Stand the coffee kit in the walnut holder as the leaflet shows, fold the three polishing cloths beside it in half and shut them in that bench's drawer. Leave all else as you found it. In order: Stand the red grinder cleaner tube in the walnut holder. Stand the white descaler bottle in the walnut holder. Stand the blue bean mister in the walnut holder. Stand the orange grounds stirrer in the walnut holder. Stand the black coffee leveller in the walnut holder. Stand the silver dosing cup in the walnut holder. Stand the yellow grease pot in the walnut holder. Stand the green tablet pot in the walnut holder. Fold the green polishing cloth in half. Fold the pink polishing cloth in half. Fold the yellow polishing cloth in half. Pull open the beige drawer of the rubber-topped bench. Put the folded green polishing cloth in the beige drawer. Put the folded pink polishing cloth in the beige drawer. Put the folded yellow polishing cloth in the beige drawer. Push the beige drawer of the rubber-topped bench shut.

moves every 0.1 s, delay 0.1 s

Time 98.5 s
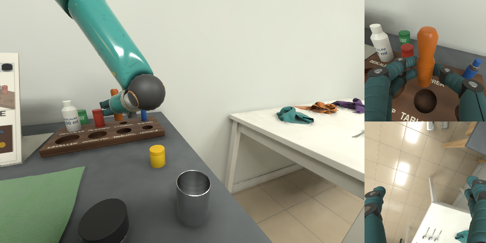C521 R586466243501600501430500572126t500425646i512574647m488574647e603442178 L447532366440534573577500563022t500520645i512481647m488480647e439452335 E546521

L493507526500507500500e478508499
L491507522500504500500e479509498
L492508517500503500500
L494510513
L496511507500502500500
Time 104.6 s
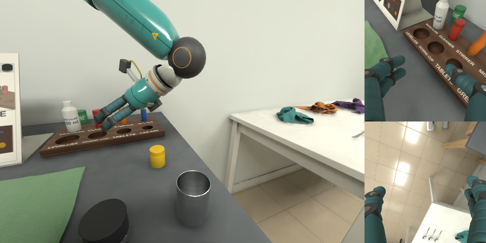C521 R586466243501600501430500572126t500425646i512574647m488574647e603443178 L457530336422560520525499597065t500542646i512460647m488460647e443451335 E546521

L505494474499483494500
L505494474499483494500t500503500i500497500m500497500
L506494474499483494500
L506496475500483493500t500503500i500497500m500497500
L507498476501483493500t500502500
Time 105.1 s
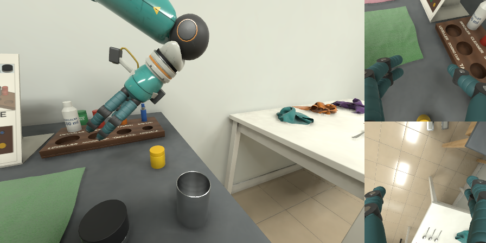C521 R586466243501600501430500572126t500425646i512574647m488574647e603443178 L460527321427568495493500600072t500545646i512456647m488456647e440449334 E546521

L507499476501482493500t500502500
L508501477501483493500
L508503479502483493500t500501500i500499500m500499500
L508504479502483493500
L508505479502483493500t500501500i500498500m500498500e491496497
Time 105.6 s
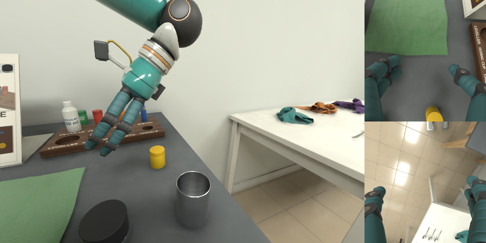C521 R586466243501600501430500572126t500425646i512574647m488574647e603443178 L465528308442578476462499592077t500548646i512454647m488454647e434448333 E546521

L508506479503484493500e491496497
L509505479504484494500t500501500
L508505479504483494500
L508505479504483494500t500501500m500499500
L508505479504484494500
